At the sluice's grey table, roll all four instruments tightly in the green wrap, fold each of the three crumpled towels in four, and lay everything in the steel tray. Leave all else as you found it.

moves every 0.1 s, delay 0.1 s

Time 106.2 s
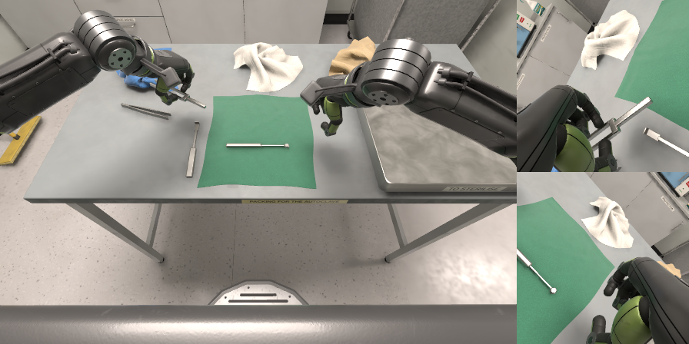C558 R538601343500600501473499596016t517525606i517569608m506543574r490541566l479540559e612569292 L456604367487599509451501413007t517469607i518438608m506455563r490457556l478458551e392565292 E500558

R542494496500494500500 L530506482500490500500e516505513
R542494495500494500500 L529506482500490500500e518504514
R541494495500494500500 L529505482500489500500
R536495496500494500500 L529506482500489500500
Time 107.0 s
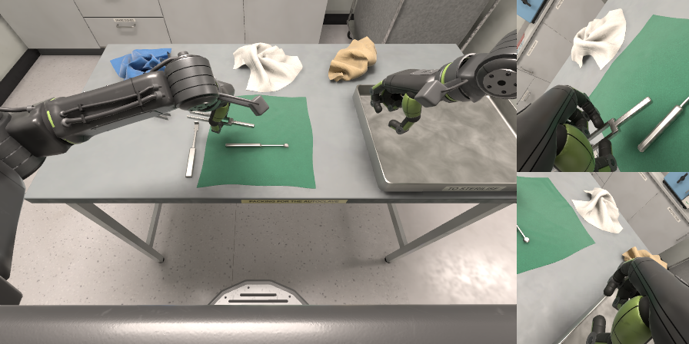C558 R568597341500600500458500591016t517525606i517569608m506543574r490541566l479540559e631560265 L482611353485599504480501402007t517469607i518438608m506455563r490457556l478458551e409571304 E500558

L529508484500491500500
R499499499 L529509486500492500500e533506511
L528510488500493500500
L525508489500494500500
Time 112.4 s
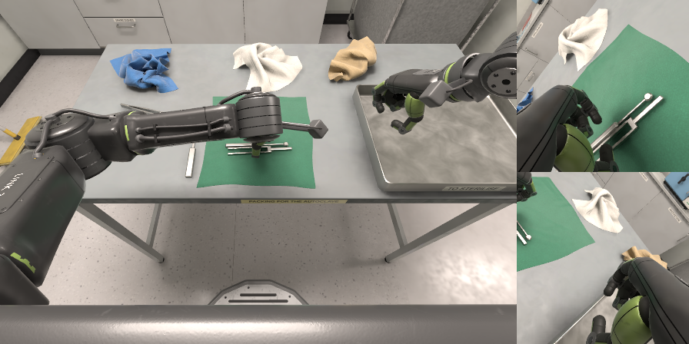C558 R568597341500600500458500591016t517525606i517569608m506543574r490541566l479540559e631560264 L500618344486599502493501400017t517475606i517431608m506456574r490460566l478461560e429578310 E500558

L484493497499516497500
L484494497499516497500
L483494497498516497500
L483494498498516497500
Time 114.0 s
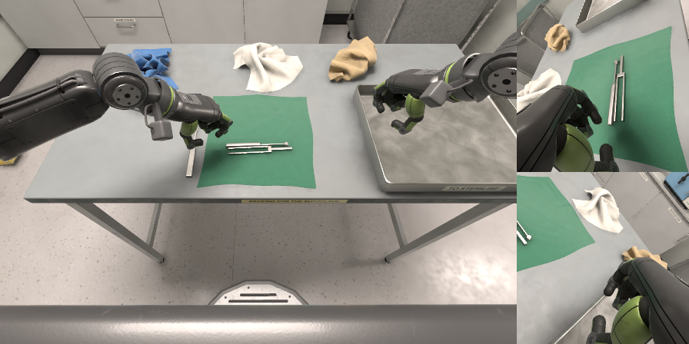C558 R568597341500600500458500591016t517525606i517569608m506543574r490541566l479540559e631560264 L474612340500600500413500451017t517475606i517431608m506456574r490460566l478461560e389568288 E500558

L485508498501517500500
L485507498501517500500
L485507498500517500500
L486507498500516500500
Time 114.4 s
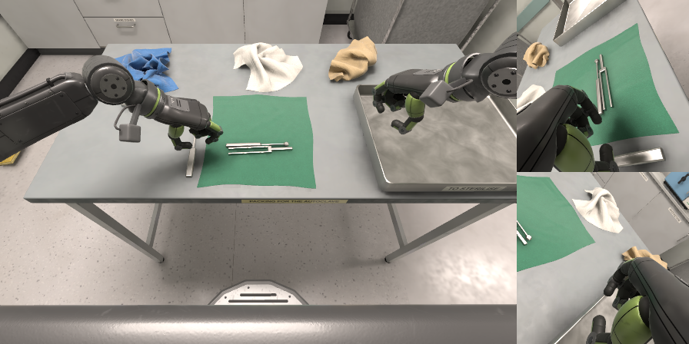C558 R568597341500600500458500591016t517525606i517569608m506543574r490541566l479540559e631560264 L467616340501600500403501474017t517475606i517431608m506456574r490460566l478461560e388569286 E500558

L488507498500514501500
L491505498500511501500
L494503498500507500500
L496501499500504500500
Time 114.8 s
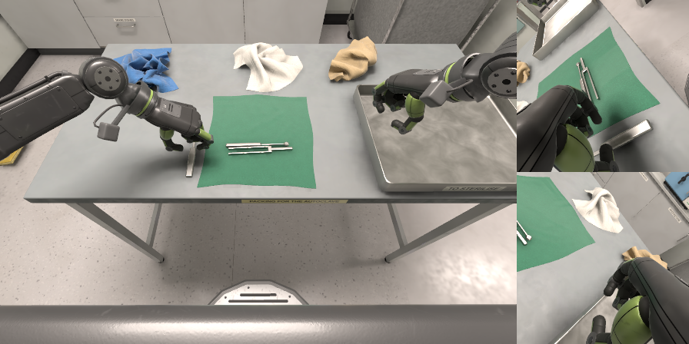C558 R568597341500600500458500591016t517525606i517569608m506543574r490541566l479540559e632560264 L462619339500600500400500495017t517475606i517431608m506456574r490460566l478461560e388570286 E500558

hold
hold
L500499499
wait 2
L500501499
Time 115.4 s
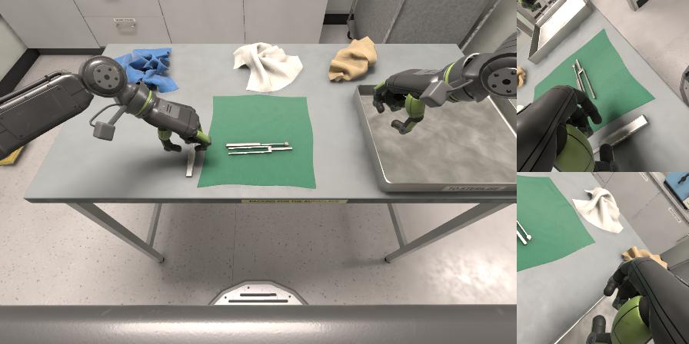C558 R568597341500600500458500591016t517525606i517569608m506543574r490541566l479540559e631560264 L461620339500600500400500499017t517475606i517431608m506456574r490460566l478461560e388571286 E500558

L500503500
L500506500
L500508500e501500501
L500510500
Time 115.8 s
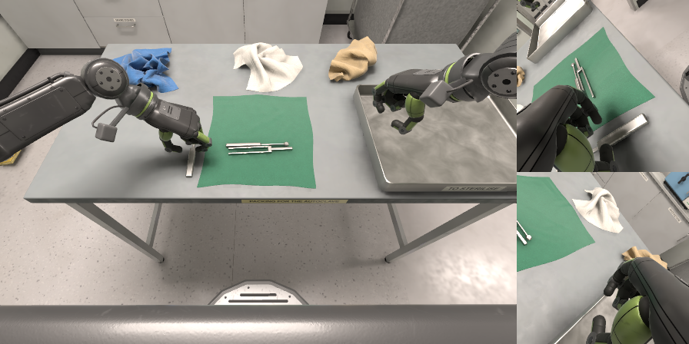C558 R568597341500600500458500591016t517525606i517569608m506543574r490541566l479540559e631560264 L462621339500600500400500498017t517475606i517431608m506456574r490460566l478461560e389571286 E500558

L500510501
L500509500
L500507500
L500506499
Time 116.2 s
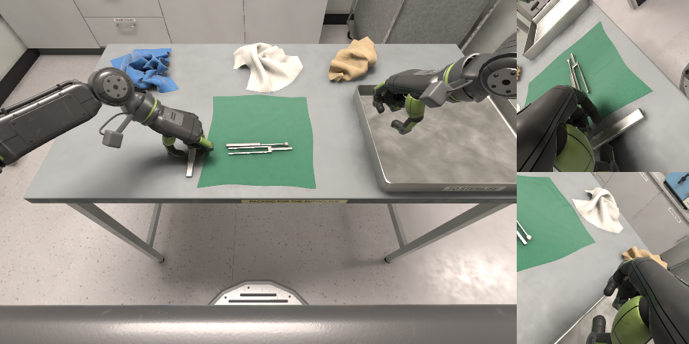C558 R568597341500600500458500591016t517525606i517569608m506543574r490541566l479540559e631560264 L462626340500600500400500498017t517475606i517431608m506456574r490460566l478461560e389572287 E500558

L500505499
L500503499
hold
L499501499
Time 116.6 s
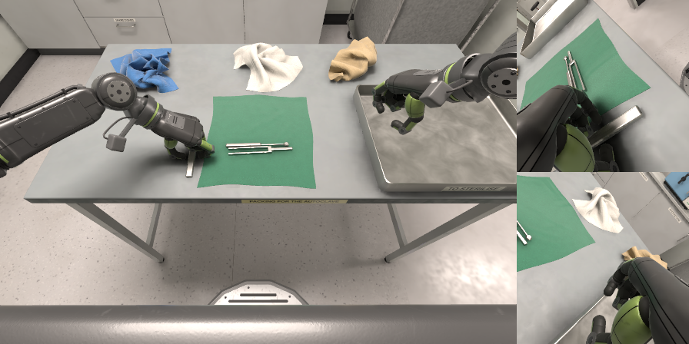C558 R568597341500600500458500591016t517525606i517569608m506543574r490541566l479540559e631560264 L462628340500600500400500498016t517475606i517431607m506456574r490460566l478461560e390573287 E500558

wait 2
Lt501496500i501504500
hold
Lt501496500i501504500
Li500504501
Lt500498501i500504501
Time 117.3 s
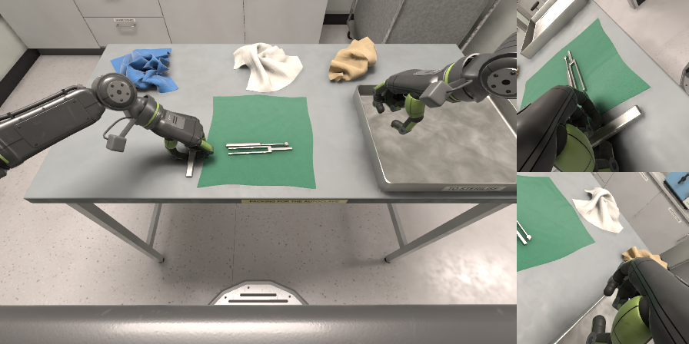C558 R568597341500600500458500591016t517525606i517569608m506543574r490541566l479540559e631560264 L462628340500600500400500498011t517472606i518435607m506456574r490460566l478461560e390573286 E500558

Lt500502501i500504501
Li500504500
Lt500503500i501505500
L499501499
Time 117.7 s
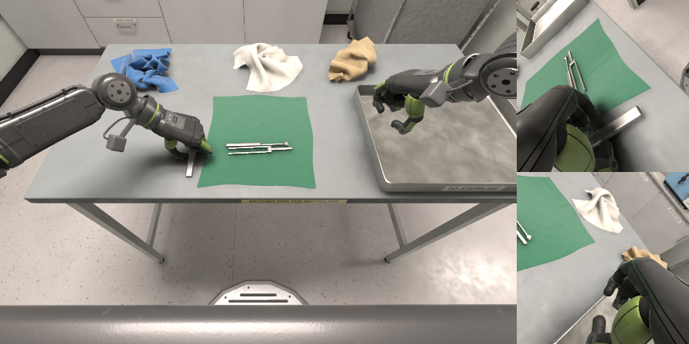C558 R568597341500600500458500591016t517525606i517569608m506543574r490541566l479540559e631560264 L462628340500600500400500498008t517472606i518440608m506456574r490460566l478461560e390573287 E500558

Li501504500
Li500504500
Li499500500
Lt500497499i500501499m500500499r500500499l501500499
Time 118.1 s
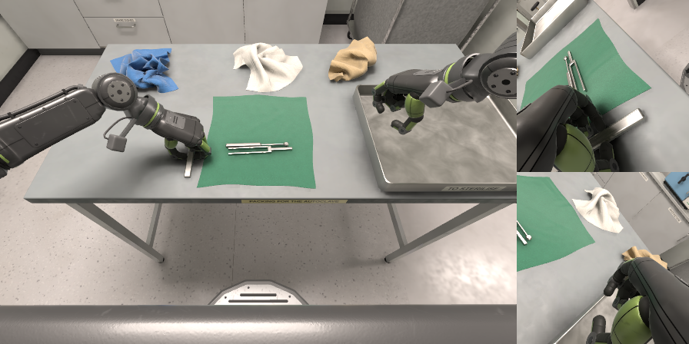C558 R568597341500600500458500591016t517525606i517569608m506543574r490541566l479540559e631560264 L462628340500600500400500498008t517473606i519444607m506456574r490460566l478461560e390574287 E500558

Lt500494498i500502498m500500497r500500497l501500497
Li501503498
Li501505499m500500497r500500497l501500497
Lm500500497r500500497l501500497
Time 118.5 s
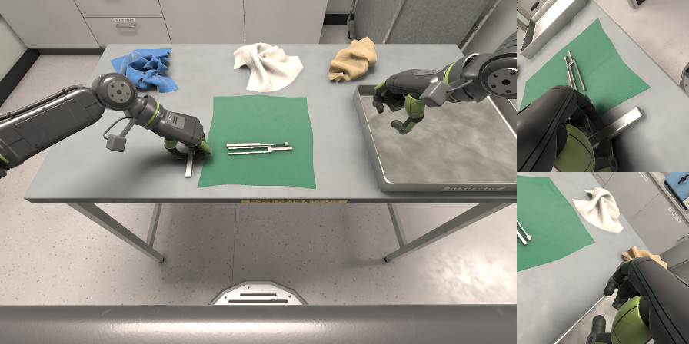C558 R568597341500600500458500591016t517525606i517569608m506543574r490541566l479540559e632560264 L462628340500600500400500498005t518470606i519443607m506456571r490460563l479461557e390573287 E500558

Lm500500497
Lm500500497r500500497l500500498
Li501506497m500500497r500499497l500500498
L500500499
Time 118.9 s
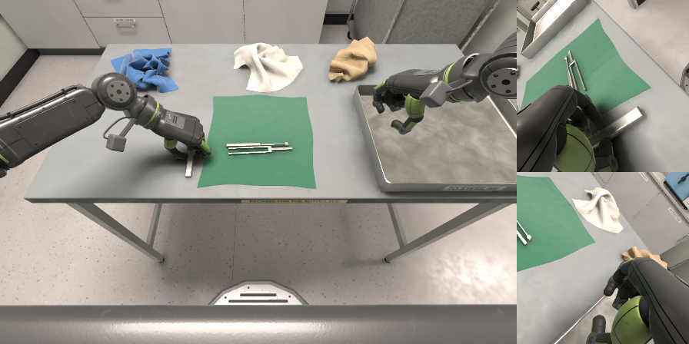C558 R568597341500600500458500591016t517525606i517569608m506543574r490541566l479540559e631560264 L462628340500600500400500498005t518470606i519443608m506456568r490460560l479461554e390573287 E500558

L500498499m500500497r500499498l500499498
L500495499
L499493499
L499491499m500499498r500499499l500499499
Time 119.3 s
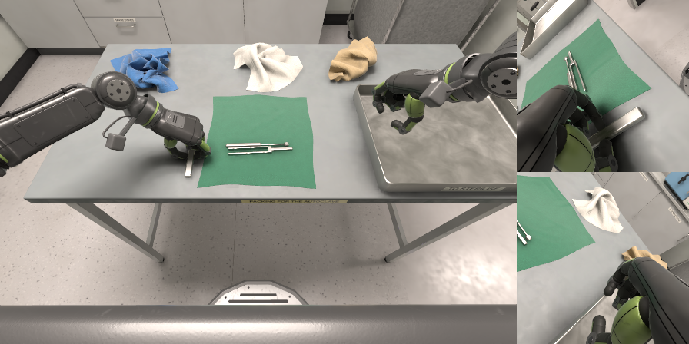C558 R568597341500600500458500591016t517525606i517569608m506543574r490541566l479540559e631560264 L462627340500600500400500499005t518470606i519443608m507456564r490459558l479460552e390573286 E500558

L500490499
L500489499
L500490499r499499499l500499499
L499491499
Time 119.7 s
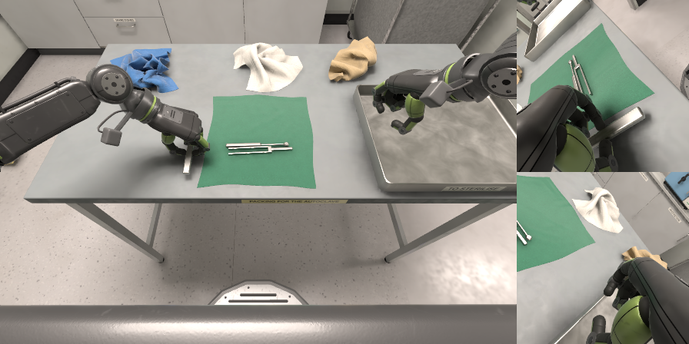C558 R568597341500600500458500591016t517525606i517569608m506543574r490541566l479540559e631560264 L462623340500600500400500498006t518470606i519443608m507455563r490458557l478459552e389572287 E500558

L499492499
L500492499
L500493499
L500495499
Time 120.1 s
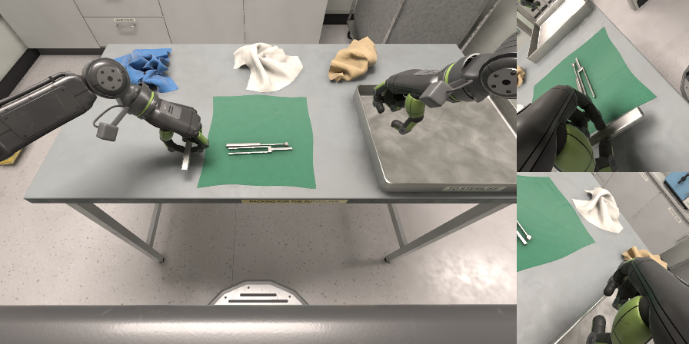C558 R568597341500600500458500591016t517525606i517569608m506543574r490541566l479540559e632560264 L462620340500600500400500498006t518470606i519443608m507455563r489458556l478458551e389571287 E500558

L500497499
hold
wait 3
L501498499500498500500
L503497500500496500500
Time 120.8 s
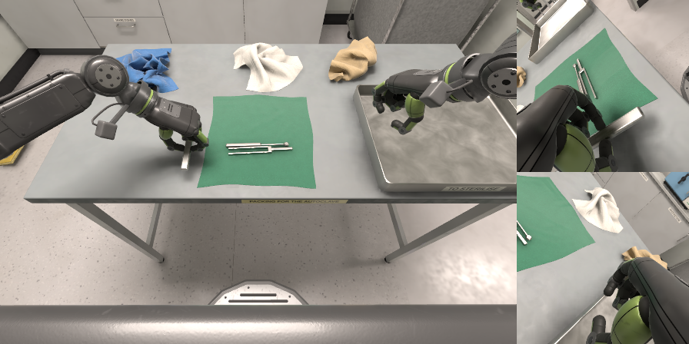C558 R568597341500600500458500591016t517525606i517569608m506543574r490541566l479540559e631560264 L462620340500600500400500498006t518470606i519443608m507455563r489458556l478458551e389570287 E500558

L507496500501492500500
L511496500501489500500
L513495500500486500500
L515494501500484500500
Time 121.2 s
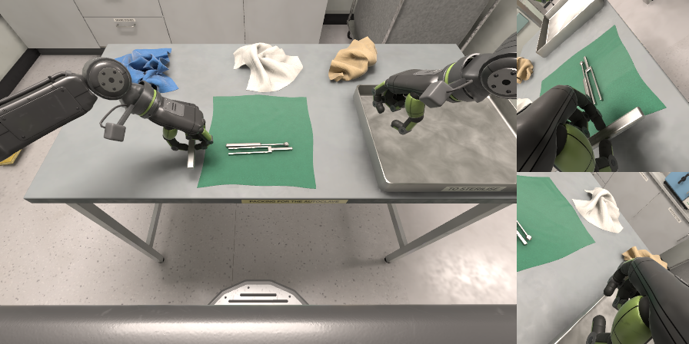C558 R568597341500600500458500591016t517525606i517569608m506543574r490541566l479540559e632560264 L465619340500600500401500487006t518470606i519443608m507455563r489458556l478458551e389570287 E500558

L516493501500484500500e502494505
L516493501500484499500
L516493501500483499500
L516493501500483500500
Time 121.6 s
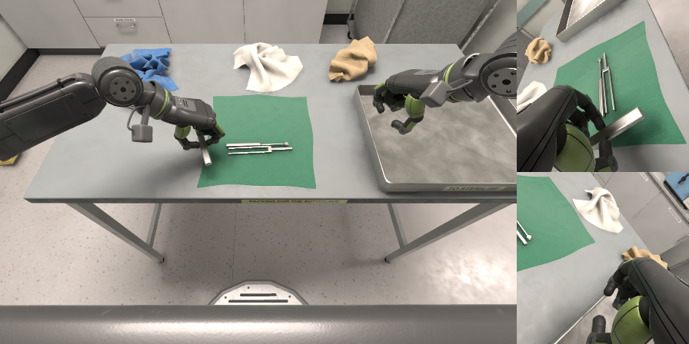C558 R568597341500600500458500591016t517525606i517569608m506543574r490541566l479540559e631560264 L472616341500600500407500464006t518470606i519443608m507455563r489458556l478458551e389568288 E500558

L516494501500483500500
L516495501500483500500
L517496500500483500500
L517498500500483500500
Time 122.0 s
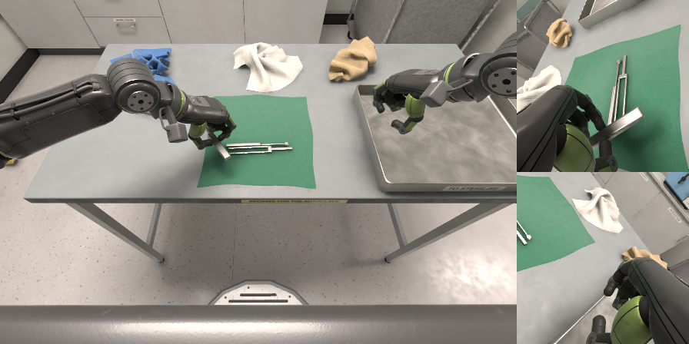C558 R568597341500600500458500591016t517525606i517569608m506543574r490541566l479540559e631560264 L479614342500600500419500441006t518470606i519443608m507455563r489458556l478458551e393569292 E500558

L518500501500483500500
L518501501500483500500
L518502500500483500500
L518502500500483499500
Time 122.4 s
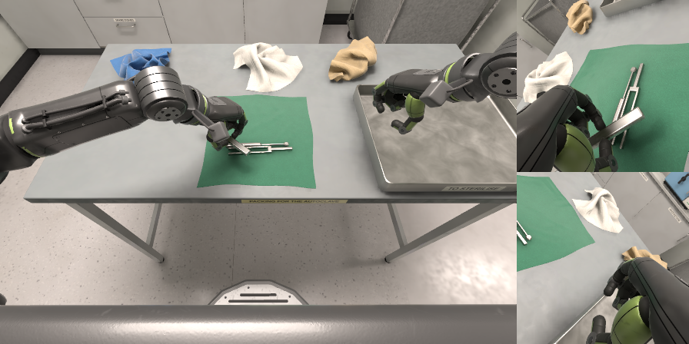C558 R568597341500600500458500591016t517525606i517569608m506543574r490541566l479540559e631560264 L487614343500600500436500423006t518470606i519443608m507455563r489458556l478458551e400571297 E500558

L518501500500483499500
L518501500500483500500
L518502500500483500500e528505514
L518502501500483500500
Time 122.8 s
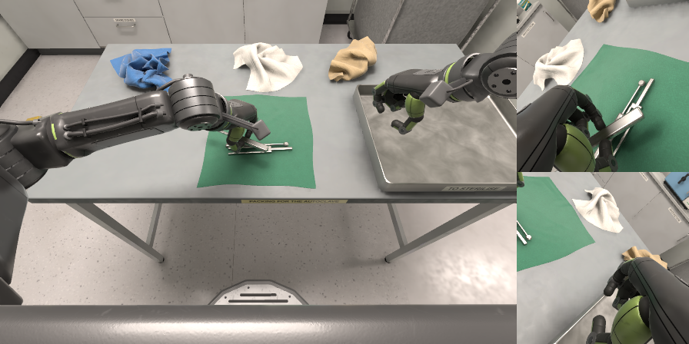C558 R568597341500600500458500591016t517525606i517569608m506543574r490541566l479540559e631560264 L495616343500600500458500409006t518470606i519443608m507455563r489458556l478458551e410576303 E500558

L517502501500483500500
L517502500500483500500
L517503500500484500500
L516503500500485500500
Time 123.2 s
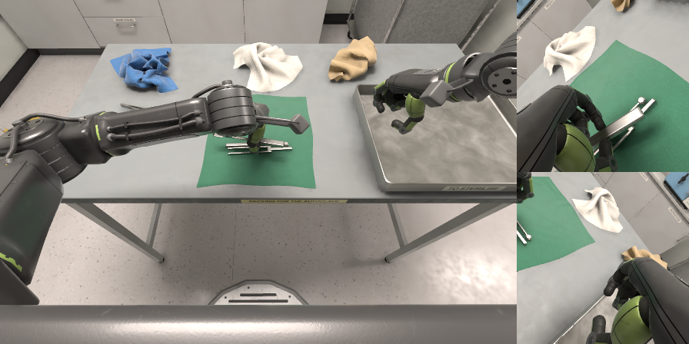C558 R568597341500600500458500591016t517525606i517569608m506543574r490541566l479540559e631560264 L503617344500600500483500401006t518470606i519443608m507455563r489458556l478458551e423578307 E500558

L513504500500487500500
L510506500500490500500
L505509500501494500500
L502510499
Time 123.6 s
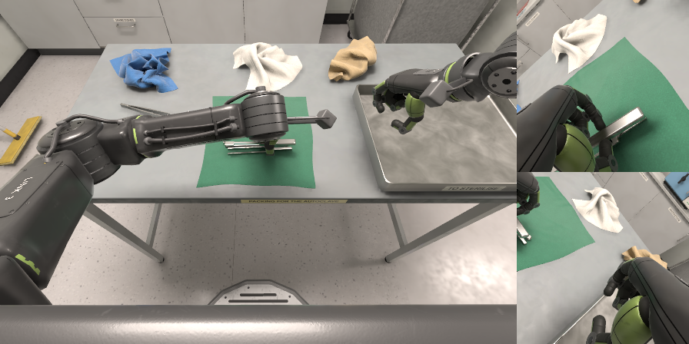C558 R568597341500600500458500591016t517525606i517569608m506543574r490541566l479540559e631560264 L509619344500600500501500400006t518470606i519443608m507455563r489458556l478458551e434581309 E500558

L500510499500499500500
L500508499
L500505499
L499503499
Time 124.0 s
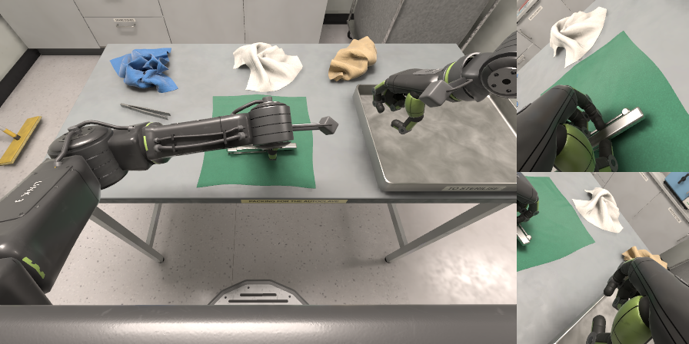C558 R568597341500600500458500591016t517525606i517569608m506543574r490541566l479540559e631560264 L510624344500600500505500400006t518470606i519443608m507455563r489458556l478458551e435584308 E500558

hold
hold
hold
Lt499499499i500503498
Lt500499500i500501500
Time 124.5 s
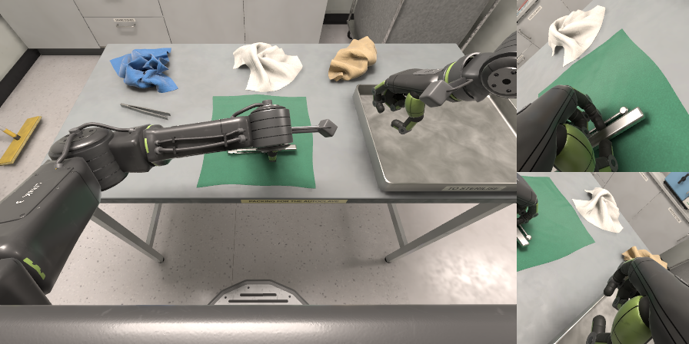C558 R568597341500600500458500591016t517525606i517569608m506543574r490541566l479540559e631560264 L510625344500600500505500400006t518470606i519443608m507455563r489458556l478458551e435584308 E500558

Lt500502500i500498500
Lt500505501i500496500
Lt499508501i499489499m500501503r500501502l500501501
Lt500506500m500501507r501503503l501503503
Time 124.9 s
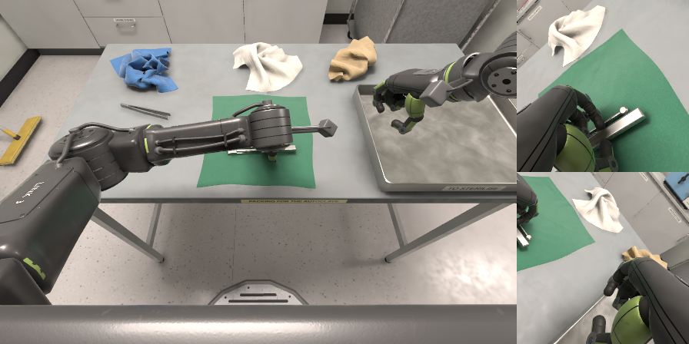C558 R568597341500600500458500591016t517525606i517569608m506543574r490541566l479540559e631560264 L510625344500600500505500400009t517472607i519441608m507455563r489458556l478458551e435584308 E500558

Lt500500499i499494500m500501508r500501506l500501504
Lm500501507r500501504l501501503
Lm500500505r500500503l500499504
Lr500500502l501501504
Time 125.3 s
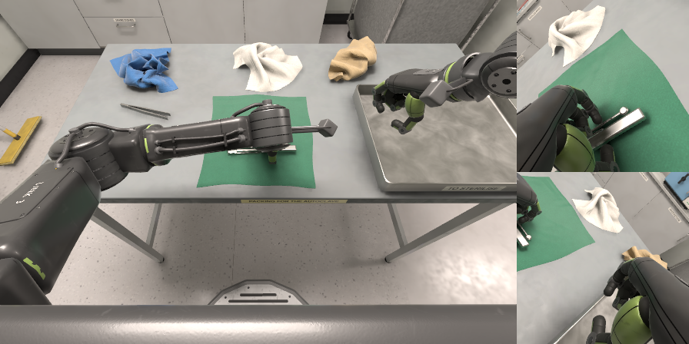C558 R568597341500600500458500591016t517525606i517569608m506543574r490541566l479540559e631560264 L510625344500600500505500400016t517476606i518432608m507457571r490460561l478460555e435584308 E500558

Lt500499500r500500502l501501504
Lr500500502
Lr500500502
L499498499r500500502
L499496499
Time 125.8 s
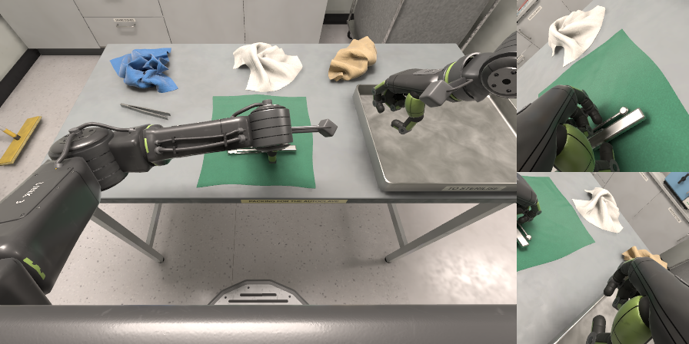C558 R568597341500600500458500591016t517525606i517569608m506543574r490541566l479540559e631560264 L510625344500600500505500400015t517474606i518432608m507456574r490460564l479461559e435584308 E500558

L499491499m500500501e500493503
L498486499
L495483501
L491482502500501500500
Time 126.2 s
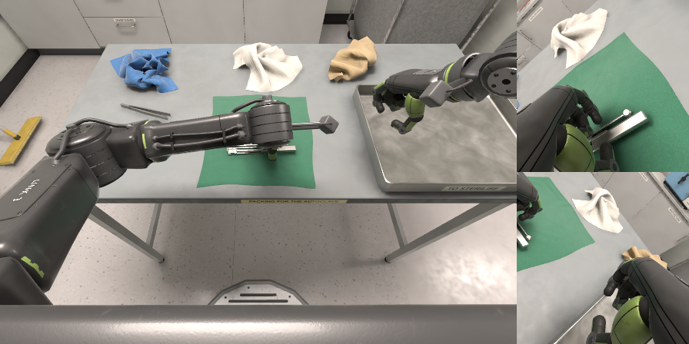C558 R568597341500600500458500591016t517525606i517569608m506543574r490541566l479540559e631560264 L510622344500600500505500400015t517474606i518432608m507457574r490460566l479461559e435582309 E500558

L484483505500502500500
L476485509500503500500
L468488512500504500500
L463490514500505500500
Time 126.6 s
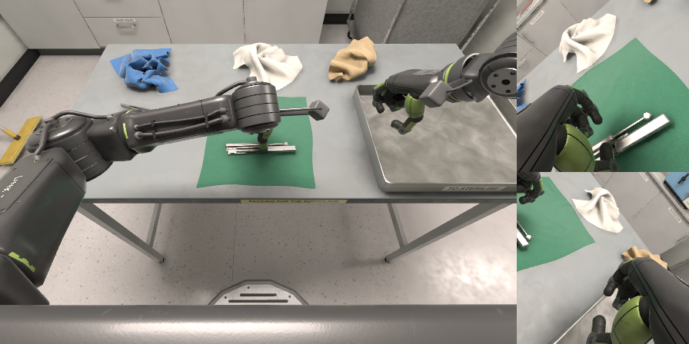C558 R568597341500600500458500591016t517525606i517569608m506543574r490541566l479540559e631560264 L503615347500600500503500400015t517474606i518432608m506456575r490460566l479461559e428579309 E500558

L460491515500506500500e462488490
L459491515500506500500
L459491516500506500500
L459491516500506500500
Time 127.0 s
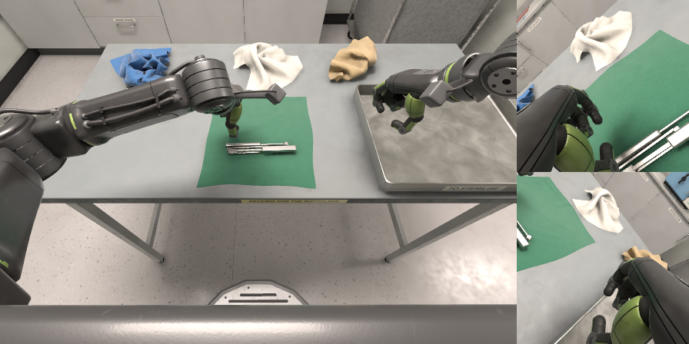C558 R568597341500600500458500591016t517525606i517569608m506543574r490541566l479540559e631560264 L487611354500600500494500400015t517474606i518432608m506456575r490460566l479461559e413574305 E500558

L458493516500505500500
L459494516501505500500
L459497516501505500500
L459501515500505500500e478493483
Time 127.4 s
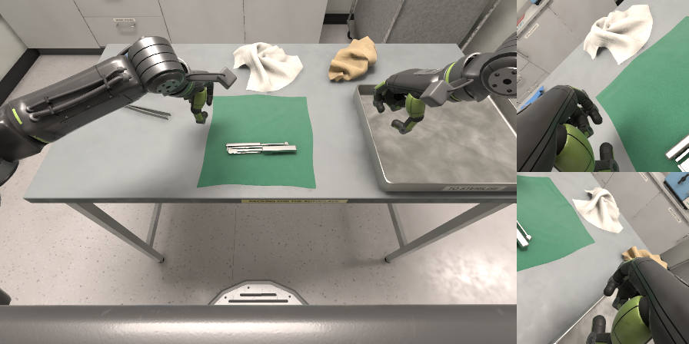C558 R568597341500600500458500591016t517525606i517569608m506543574r490541566l479540559e631560264 L469609361500600500486500401015t517474606i518432608m506456575r490460566l479461559e400571298 E500558

L460505515500504499500e481494484
L460507515500504500500e485497486
L460510515500504500500e487498487
L460511515501504500500
